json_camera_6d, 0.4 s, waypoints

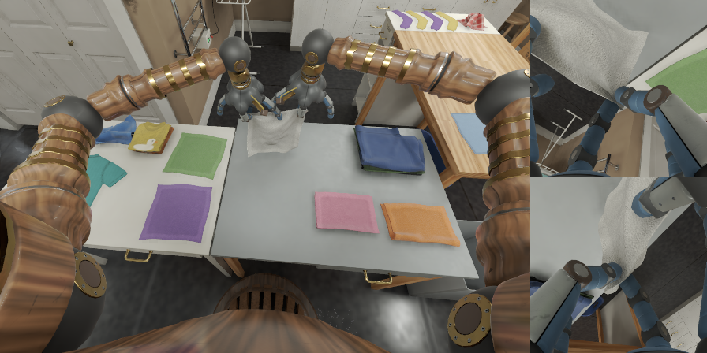R 136 -252 834, 0 28 96, 18 -94 28, 1, tips 0 -8 178, 115 0 177, 1 13 178, -115 0 177. L -61 -238 836, 6 27 96, -13 96 -26, 2, tips 0 7 178, 116 0 177, -1 -14 179, -116 0 177. Base. Head 5 58. Camera 1672, 0 -52 -85
{"right": {"position": [0.136, -0.252, 0.834], "rotation": [-0.984, -0.171, 0.051, 0.178, -0.944, 0.279], "gripper": 0.001, "thumb": [0.000, -0.008, 0.178], "index": [0.115, 0.000, 0.177], "middle": [0.001, 0.013, 0.178], "ring": [-0.115, 0.000, 0.177]}, "left": {"position": [-0.061, -0.238, 0.836], "rotation": [0.990, 0.104, -0.093, -0.125, 0.957, -0.261], "gripper": 0.002, "thumb": [0.000, 0.007, 0.178], "index": [0.116, 0.000, 0.177], "middle": [-0.001, -0.014, 0.179], "ring": [-0.116, 0.000, 0.177]}, "base": [0.000, 0.000, 0.000], "head": [0.087, 1.013]}

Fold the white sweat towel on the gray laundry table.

{"right": {"position": [0.140, -0.293, 0.813], "rotation": [-0.974, -0.202, 0.102, 0.219, -0.954, 0.207], "gripper": 0.000, "thumb": [0.000, 0.022, 0.155], "index": [0.116, 0.000, 0.177], "middle": [0.000, -0.031, 0.142], "ring": [-0.115, 0.000, 0.177]}, "left": {"position": [-0.058, -0.293, 0.820], "rotation": [0.979, 0.167, -0.119, -0.188, 0.962, -0.197], "gripper": 0.000, "thumb": [0.000, -0.024, 0.154], "index": [0.116, 0.000, 0.177], "middle": [0.000, 0.032, 0.141], "ring": [-0.116, 0.000, 0.177]}, "base": [0.000, 0.000, 0.001], "head": [0.085, 1.013]}
